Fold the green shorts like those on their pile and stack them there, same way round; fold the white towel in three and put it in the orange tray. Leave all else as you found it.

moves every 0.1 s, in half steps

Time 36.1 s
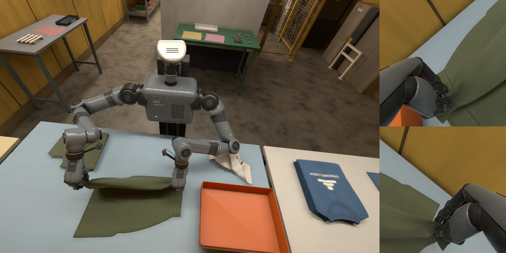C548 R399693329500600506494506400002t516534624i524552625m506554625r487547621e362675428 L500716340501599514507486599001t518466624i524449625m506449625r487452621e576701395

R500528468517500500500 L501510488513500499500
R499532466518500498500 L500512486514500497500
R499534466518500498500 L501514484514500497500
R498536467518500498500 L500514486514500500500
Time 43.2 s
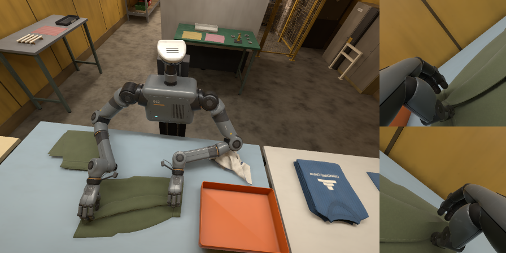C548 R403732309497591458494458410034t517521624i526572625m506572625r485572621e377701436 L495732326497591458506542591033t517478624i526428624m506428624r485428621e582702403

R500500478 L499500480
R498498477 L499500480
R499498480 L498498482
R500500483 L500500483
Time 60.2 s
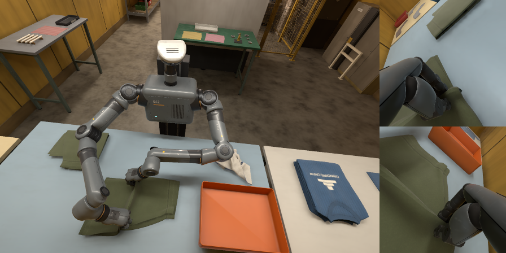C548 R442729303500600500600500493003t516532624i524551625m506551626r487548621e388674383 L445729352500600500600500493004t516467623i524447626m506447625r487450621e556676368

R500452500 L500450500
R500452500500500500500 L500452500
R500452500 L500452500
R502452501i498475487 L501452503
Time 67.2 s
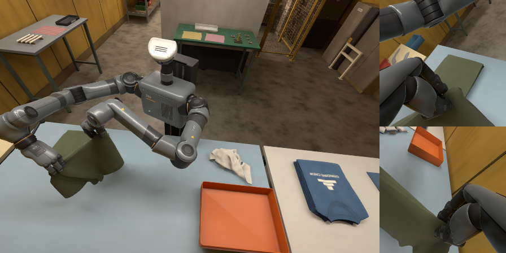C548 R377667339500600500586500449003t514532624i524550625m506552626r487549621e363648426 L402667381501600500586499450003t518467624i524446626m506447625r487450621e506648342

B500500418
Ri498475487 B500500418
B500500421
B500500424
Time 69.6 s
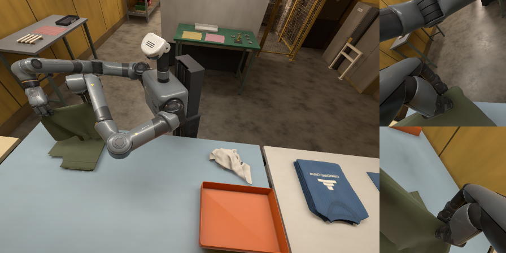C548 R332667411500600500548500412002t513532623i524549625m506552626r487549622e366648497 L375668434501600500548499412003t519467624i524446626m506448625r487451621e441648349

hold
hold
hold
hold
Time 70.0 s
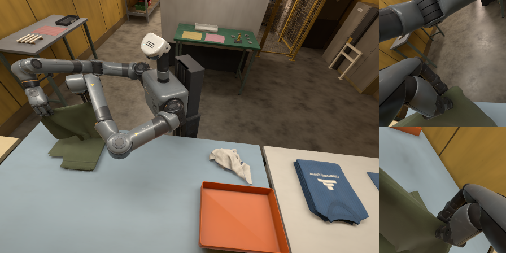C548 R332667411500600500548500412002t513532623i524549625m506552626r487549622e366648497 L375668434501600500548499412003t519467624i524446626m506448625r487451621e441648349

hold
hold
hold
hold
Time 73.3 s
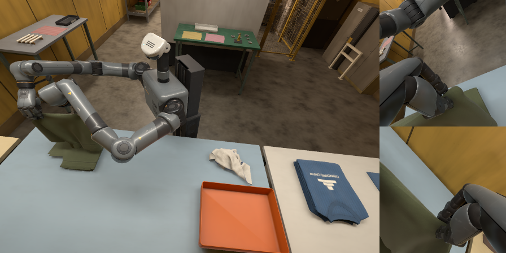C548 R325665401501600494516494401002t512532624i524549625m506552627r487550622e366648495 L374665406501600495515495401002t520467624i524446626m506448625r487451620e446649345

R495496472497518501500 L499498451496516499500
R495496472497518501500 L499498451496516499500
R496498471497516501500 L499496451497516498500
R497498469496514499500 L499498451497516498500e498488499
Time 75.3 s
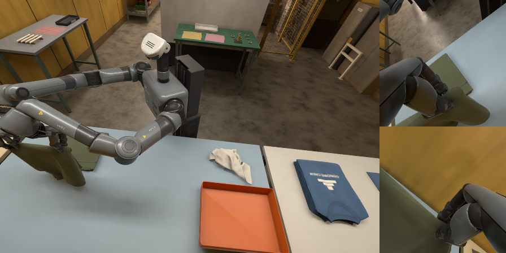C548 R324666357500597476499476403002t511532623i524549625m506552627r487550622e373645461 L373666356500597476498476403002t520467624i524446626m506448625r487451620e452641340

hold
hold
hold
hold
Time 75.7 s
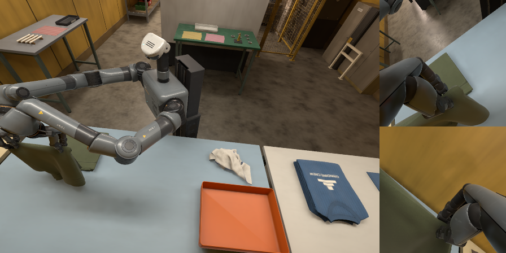C548 R324666357500597476499476403002t511532623i524549625m506552627r487550622e373646462 L373666356500597476499476403002t520467624i524446626m506448625r487451620e452641340

hold
hold
hold
hold
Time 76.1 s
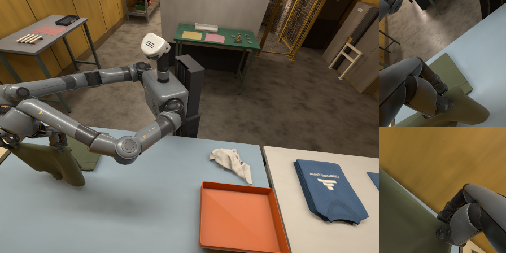C548 R324666357500597476499476403002t511532623i524549625m506552627r487550622e373646462 L373666356500597476499476403002t520467624i524446626m506448625r487451620e452641340

L502498501
hold
hold
hold
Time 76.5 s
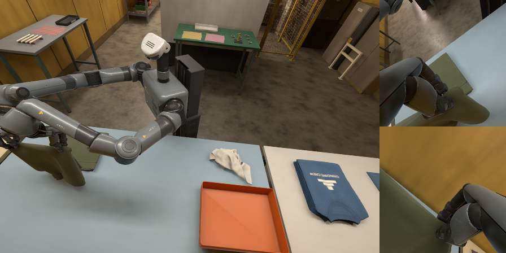C548 R324666357500597476499476403002t511532623i524549625m506552627r487550622e373646462 L373666356500597476499476403002t520467624i524446626m506448625r487451620e452641340

hold
hold
hold
hold
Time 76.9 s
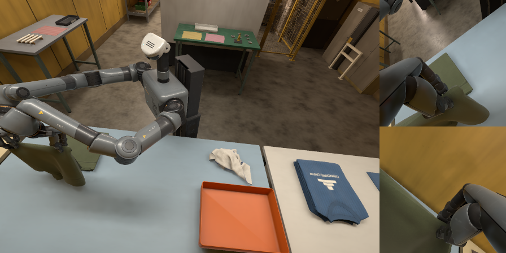C548 R324666357500597476499476403002t511532623i524549625m506552627r487550622e373646462 L373666356500597476499476403002t520467624i524446626m506448625r487451620e452641340

hold
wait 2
R502506501 L502504501
R502512501 L502510501
R502520504 L501520503
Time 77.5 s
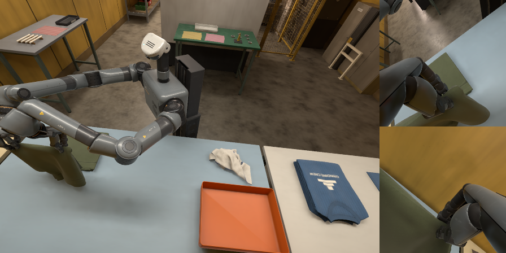C548 R324668357500597476499476403002t511532623i524549625m506552627r487550622e373647462 L373668356500597476499476403002t520467624i524446626m506448625r487451620e452642340

R501526506 L501526506
R501532510 L501530510500502500500
R501534513 L501532513
R504532515 L500532514
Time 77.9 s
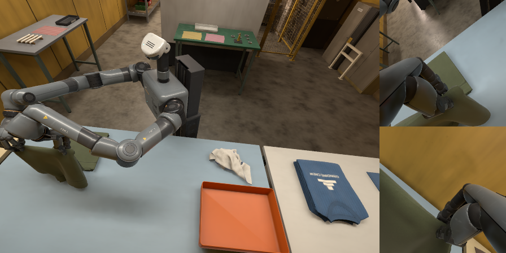C548 R324674359500597476499476403002t511532623i524549625m506552627r487550622e371651466 L373674358500597476498476403002t520467624i524446626m506448625r487451620e453645339

R503530517 L502528516499500502500
R501528520 L501528520e503508495
R502526523 L502526523
R500524529497502501500 L501522527497500501500
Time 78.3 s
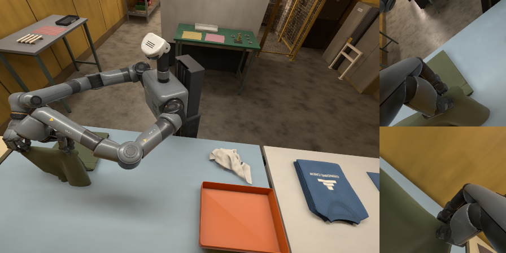C548 R325681363499597476499476403002t511532623i524549625m506552627r487550622e370656471 L373681362500597476498476403002t520467624i524446626m506448625r487452620e454648339

R500524532 L502522533
R501522534e492514540 L500522536
R501518534 L501520534
R501516534498498499500 L501516534497500501500
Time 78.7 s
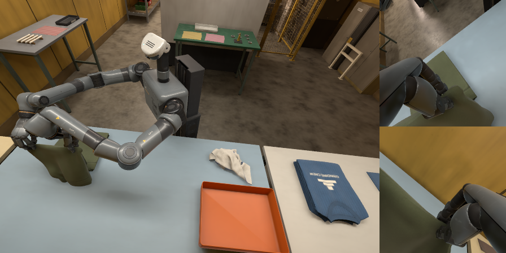C548 R325686370499597475498475403002t511532623i524549625m506552627r487550622e368660481 L373686369500597474498474403002t520467624i524446626m506448625r487452620e453650339

R501516534496498499500 L501514534
R500514536 L500514536497500501500
R499514538497500501500 L501514537497500501500
R500514536496500499500 L503514536496500499500
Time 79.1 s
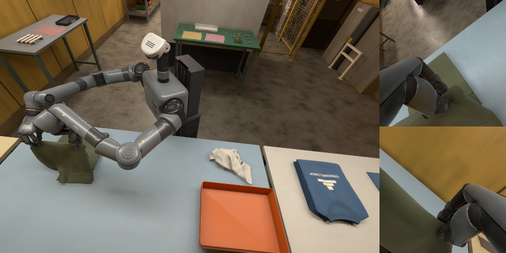C548 R325689378499596472499472404002t511532623i524549625m506552627r487550622e368664489 L373689377499596472498472404002t520467624i524446626m506448625r487452620e451652340

R501516534 L502516533496500499500
R499518533496500499500 L499518533494502501500
R500520532496500499500 L500520532
R500522532496500499500 L500520532494500501500
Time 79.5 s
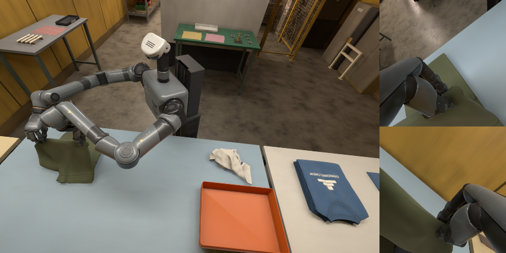C548 R325693385499595469498469405002t511532623i524549625m506552627r487550622e369668498 L373693384499595469497469405002t520467624i524446626m506448625r487452620e449654342

R499522531496500499500 L502522530
R500524529496500499500 L502524530494500501500
R500526529494500501500 L500526529494500501500
R499524526494500501500 L500522524496500499500
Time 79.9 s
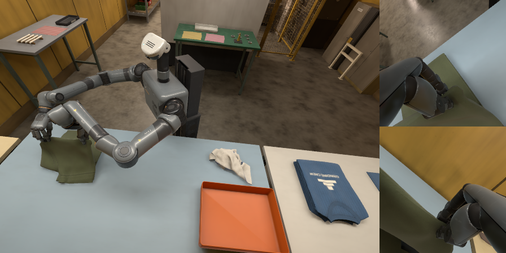C548 R325698391499594465498465406002t511532623i524549625m506552627r487550622e371671504 L373698390499594465498465406002t520467624i524446626m506448625r487452620e447656344

R500522522496500499500e506506523 L502520523496500499500e493500507
R500516517 L500516517
R502510511498500499500 L501512510497500501500
R501504506
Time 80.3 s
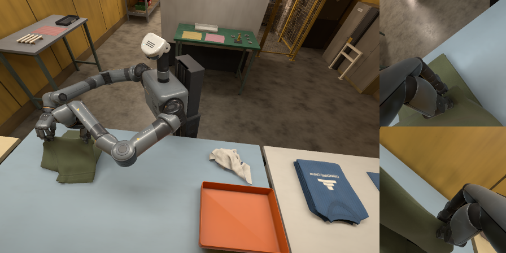C548 R325702395499593463498463407002t511532623i524549625m506552627r487550622e372673509 L373702394500593463498463407002t520467624i524446626m506448625r487452620e445656346

hold
hold
R500500500
hold
L502500501
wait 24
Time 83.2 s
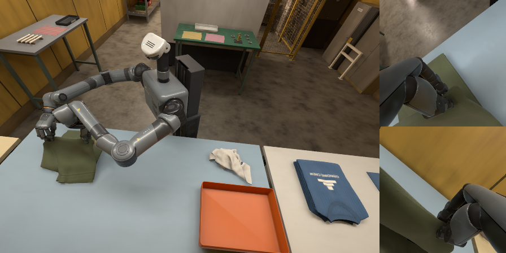C548 R325702395499593463498463407002t511532623i524549625m506552627r487550622e372673509 L373702394499593462498462407003t520467624i524446626m506448624r487452620e445656346

R499502504 L499502504
R501506510497498501500 L501506510497500501500
R500512514496498499500 L502512516494500501500
R501518520494500498500 L501518520494500501500
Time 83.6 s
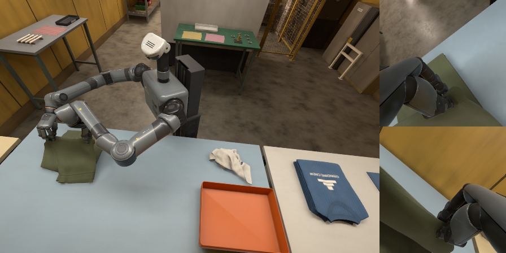C548 R325704397500592461499461408002t511532623i524549625m506552627r487550622e373674510 L373704396499592460498460408003t520467624i524446626m506448624r487452620e445656347

R500520524493500500500 L502522523494500501500
R501524527493500500500 L502522526493500500500
R501522527493500500500 L503522528493500500500
R500524529493500500500 L500522529493500500500
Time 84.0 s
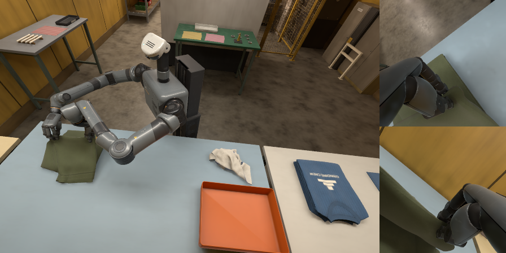C548 R325709403499590456498456410002t511532623i524549625m506552627r487550622e376678515 L373709402499590456498456410003t520467624i524446626m506448624r487452620e442658349

R502522530493500500500 L502524530493500500500
R502522530493500500500 L502522530492500502500
R500522529493498500500 L502522530492500502500
R500522529493498500500 L502522530493500500500
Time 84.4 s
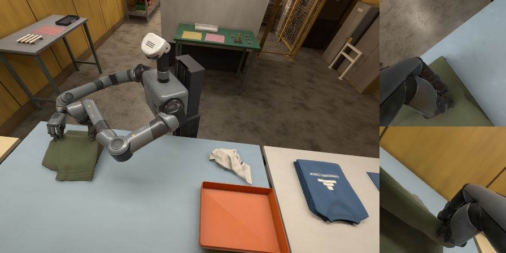C548 R325714409499587451499451413002t511532623i524549625m506552627r487550622e379682520 L373714408499587451499451413003t520467624i524447626m506448624r487452620e438659354

R502522530490500501500 L502522530493500500500
R500522532490500501500 L502520530492502502500
R500520532491500499500 L502520530492500502500
R500520532493500500500 L502520533492500502500
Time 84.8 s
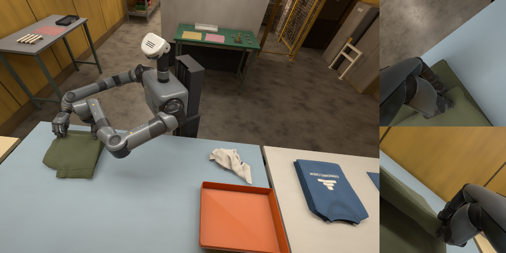C548 R325719415499584445499445416002t511532623i524549625m506552627r487550622e384686524 L374719414499584445499445416003t520467624i524447626m506448624r487452620e435661359

R500522532493500500500 L502520533490500501500
R500520532491500499500 L500518532490500501500
R500518529491500499500 L500518529493500500500
R499516526493498500500 L502514526494500501500
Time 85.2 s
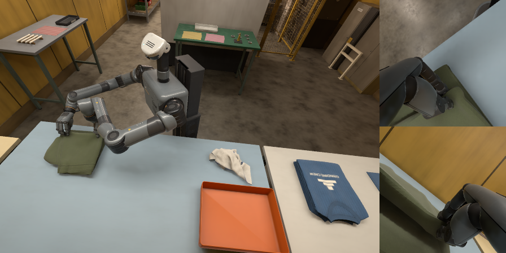C548 R325723421499580440499440420002t511532623i524549625m506552627r487550622e388690527 L374723421499580440498440420003t520467624i524447626m506448624r487452620e431662365

R501512520 L502510518494500501500m500512494
R501508513497500501500 L501506513
L500504507
hold
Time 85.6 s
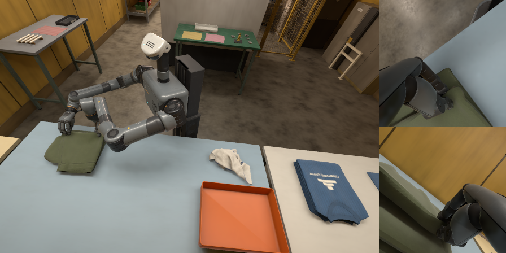C548 R325724424499579438499438421002t511532623i524549625m506552627r487550622e390692528 L374724423499579439499439421002t520467624i524447626m506449625r487452620e430662368

L502500501
hold
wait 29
R501500506 L501500503
R502502508498500499500e501496506 L500502507498500499500
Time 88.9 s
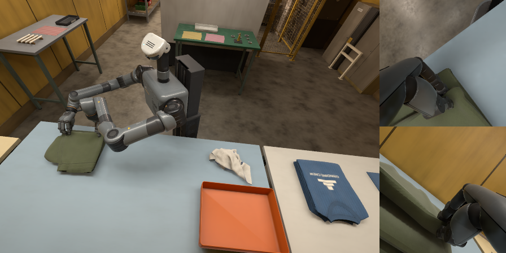C548 R325724424499579438499438421002t511533623i524549625m506553627r487550622e390692528 L374724423499579439499439421002t520467624i524447626m506449625r487452620e430662368

R501504513 L501504513
R500506517 L500504517497500501500
R500506522497500501500 L501506520497500501500
R499508523 L502506523496500499500
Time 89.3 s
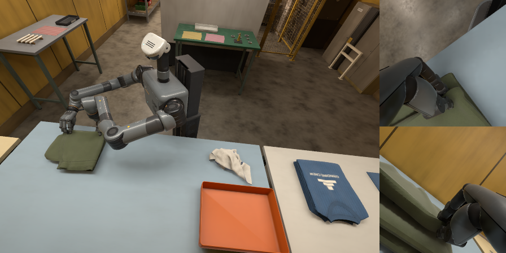C548 R325725428499578437499437422002t511532623i524550625m506553627r487550622e391692530 L374726427499578437498437422002t520467624i524447626m506449625r487452620e429663372

R500510522498500499500 L501506520
R499508519498500499500 L500506517497500501500
R500508514498500499500 L498504513
R499508512 L501502510
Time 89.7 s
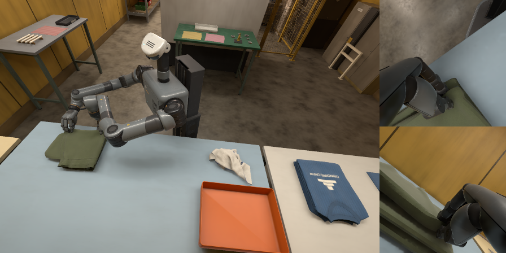C548 R325726431499576435498435424002t511532623i524550625m506553627r487550622e393693531 L374727430499577436499436423002t520467624i524447626m506449625r487452620e427663375

hold
L499500502
hold
L499500502
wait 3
L499500502
hold
hold
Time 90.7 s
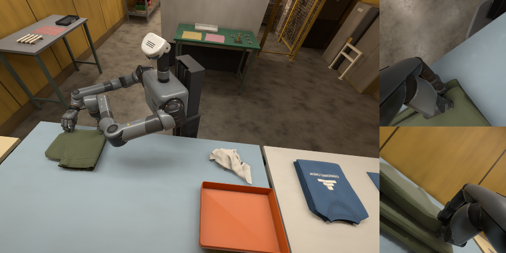C548 R325726431499576435498435424003t511532623i524550625m506553627r487550622e393693531 L374727431499577436499436423002t520467624i524447626m506449625r487452620e427663376

R499500502500500500500
hold
hold
hold
R500500500500500500500
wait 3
Rt511541480r500498499
Rt509530488i499486493m500491493r500503500 Lt500470487i499517492m500504496r500497500
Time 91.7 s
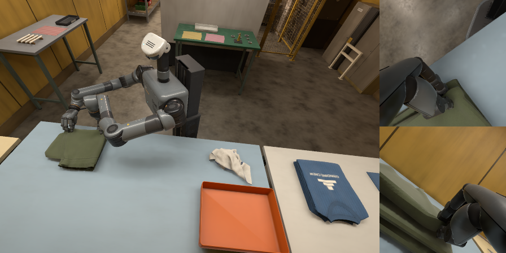C548 R325726431499576435498435424002t511533623i524550625m506553627r487550622e394694531 L374727431499577436499436423002t520467624i524447626m506449625r487452620e427663376

Rt506509498i500504499m500507499r499511500 Lt498491497i500499498m500493499r499488501
Rt505496500i501515500m500511497r499513500 Lt497505499i501488499m500487499r499484501
Rt505493500i502517500m500512498r499510499 Lt497508500i501485500m500487500
Rt504492500i501513499m500510498r499507499 Lt497509500i501489499m500490500r499491500
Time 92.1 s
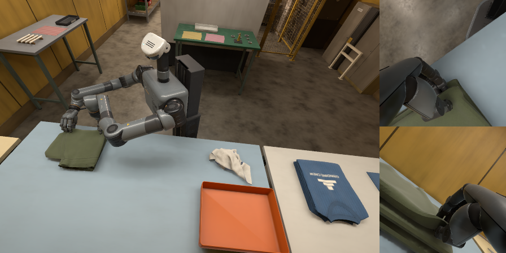C548 R325726431499576435498435424017t516530623i525564625m506564624r486563622e394694531 L374727431499577436499436423016t518470623i525438625m506436624r486437621e427663376

Rt502495500i500504499m500504500 Lt499504500m500495501r500496500
Rt500499501i500499500m500500501
Rm500498501 Lt500499500i500496500
hold
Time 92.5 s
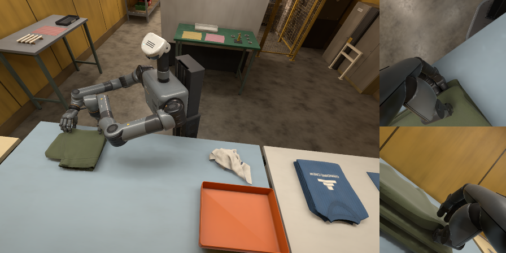C548 R325726431499576435498435424024t517527624i525567625m506567625r486567621e394693531 L374727431499577436499436423024t516474623i525433623m506433624r486433621e427663376

Ri500499500 Li500497501m500499501
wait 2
Li500498501
Rt499500499
Li500498501
hold
Li500498501
Lm500500501
R499500502 L500502500i500498501m500501500
R500504507502500501500 L501502503
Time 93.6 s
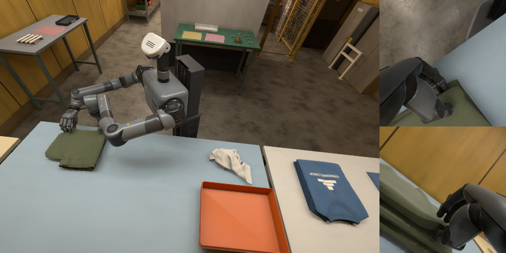C548 R325726431499576435498435424023t516527623i525567625m506566625r486567621e394694531 L374726431499577436499436423023t516473623i525434625m506433625r486433621e427663376

R502508516 L502502508498500499500
R500504522502498501500 L500498517
R500500524503498499500t501499501 L500496522
R500494524503500499500 L500492522502500501500i500499500
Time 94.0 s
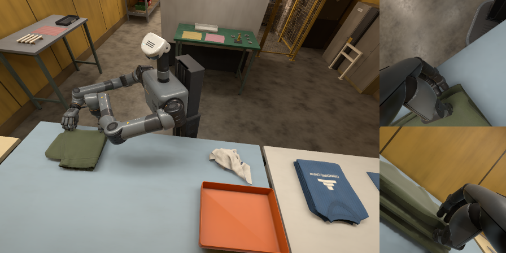C548 R325727436499577436499436423023t517527623i525567625m506566625r486567621e395693533 L374726435499576435498435424024t516473623i525431625m506434625r486433621e426663379

R500490522504500501500 L502486518504498501500i500502499
R500484517507500500500 L502480516507500500500
R502480516510500499500 L500478514510500499500
R501474513510500499500 L501474513510500499500
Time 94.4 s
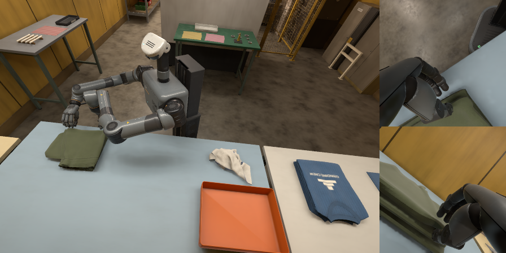C548 R325723440499581441499441419024t517527624i525567625m506566625r486567621e395689537 L374722438499580440499440420023t516473623i525433624m506434625r486433621e426662379

R501470510510500499500 L502470511510500499500
R500468507510500499500 L500470507510500499500
R501470503509500501500e489468512 L499472504507500500500
R500476500507500500500 L500478500506500499500
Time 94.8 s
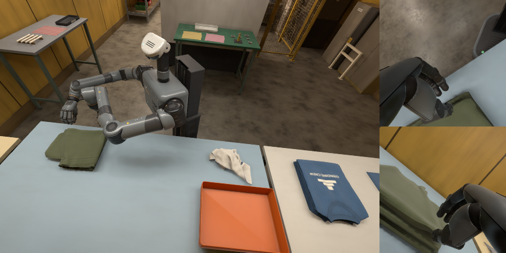C548 R325717442499585447499447415024t517527624i525567625m506566625r486567621e393683540 L374716440499584445498445416023t516473623i525433624m506434625r486433621e426661378

R500482500 L500484500504500501500
L502492501
R500496500
hold
hold
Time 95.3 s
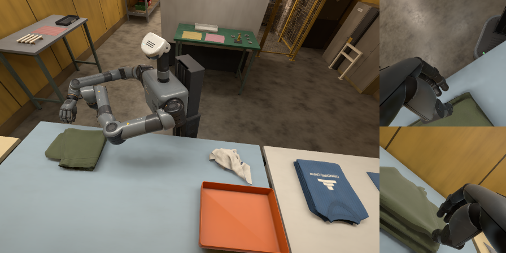C548 R325715442499585448499448415024t517527624i525567625m506566625r486567621e392681540 L374714440499584446499446416023t516473623i525433624m506434625r486433621e426661377

hold
hold
L501500498
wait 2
L501498498t500501500i500499500m500499499r500499500
R503492499503502499500t500495500i501505500m500506500r499506500 L504490491504496501500t500506500i501493500m500493499r499493500
R506484499506506499500t500489500i501511500m500511500r499511500 L506480480508492503500t500512500i501488500m500488500r499488500
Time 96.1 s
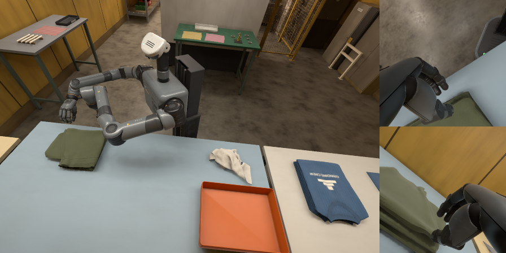C548 R325714442499586449498449414029t517524624i526570625m506570625r485570621e392680541 L374713439500585448501448415031t516477623i526429624m506429624r485429621e427661375

R508472498509508497500t500485500i501515500m500515500r499515500 L511468466509488504500t500514500i501486500m500486500r499487500
R509464497511510495500 L516456455513484506500r499491500
R511456495513514495500 L520446446516478508500m500495500
R512454493513516495500 L520444441518476510500r500498500
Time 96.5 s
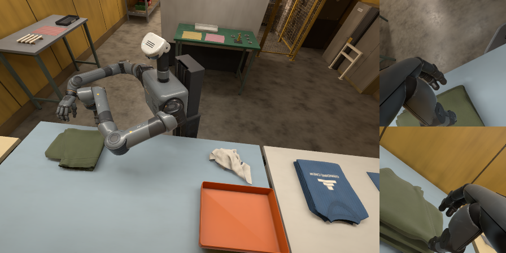C548 R327706441498590457488457411055t517511624i527582625m506583625r484583621e392672545 L378703429501591457515458411054t516488623i527418624m506418624r484418621e433661362

R512454493513516495500 L520446439519476511500
R511458495516516494500e492432509 L520448439519476511500
R511460495516514494500e494434506 L519454440519476508500e556498439
R512464493514514493500 L516460441519476508500
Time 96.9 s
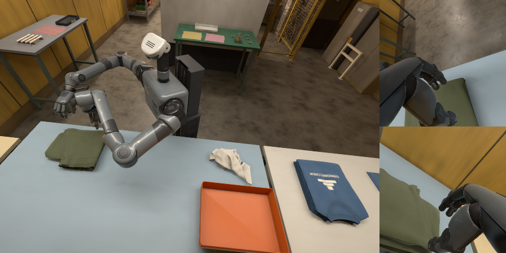C548 R330697440498595468476468408055t517511624i527583625m506583625r484583621e390658547 L382692417500596471534473410055t516489623i527417624m506417624r484418621e445661347

R512468493513516495500 L513466441519474508500
R510472492513516495500 L512474443514474507500
R510476492511514495500 L510478446511472505500
R509478494509514497500 L508480445508470503500
